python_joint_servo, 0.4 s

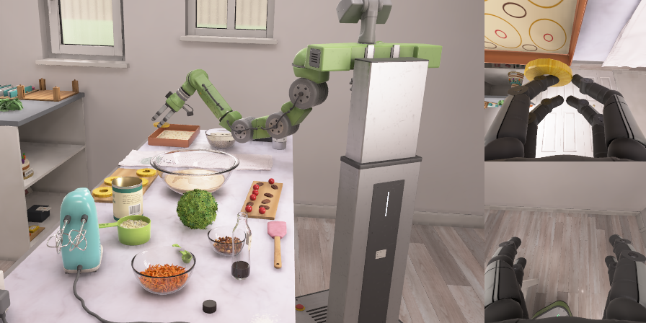R joints 25 -18 96 81 115 153 -155, 479 -380 1150, 64 -30 -71, -42 -91 0, 126, tips 18 -74 147, 18 74 147, -18 74 147, -18 -74 147. L joints 32 36 25 70 122 114 75, 600 620 1018, 31 60 -74, -89 46 1, 17, tips 18 16 147, 18 -17 147, -18 -10 145, -18 10 145. Torso joints 627. Base. Camera -1472 1184 1519, 86 -40 -30, -42 -91 3
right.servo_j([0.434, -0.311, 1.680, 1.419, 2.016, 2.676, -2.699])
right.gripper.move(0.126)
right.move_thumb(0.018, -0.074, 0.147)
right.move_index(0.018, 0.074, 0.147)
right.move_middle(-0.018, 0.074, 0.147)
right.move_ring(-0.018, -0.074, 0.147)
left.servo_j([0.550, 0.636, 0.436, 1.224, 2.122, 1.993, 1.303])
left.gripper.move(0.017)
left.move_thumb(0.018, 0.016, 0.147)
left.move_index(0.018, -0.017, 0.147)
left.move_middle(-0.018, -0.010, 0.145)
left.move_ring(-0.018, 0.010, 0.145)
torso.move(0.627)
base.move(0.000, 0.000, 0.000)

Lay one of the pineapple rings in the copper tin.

right.servo_j([0.436, -0.312, 1.681, 1.420, 2.017, 2.677, -2.700])
left.servo_j([0.390, 0.840, 0.278, 1.020, 2.207, 1.787, 1.490])
left.gripper.move(0.002)
left.move_thumb(0.018, 0.013, 0.146)
left.move_index(0.018, -0.010, 0.145)
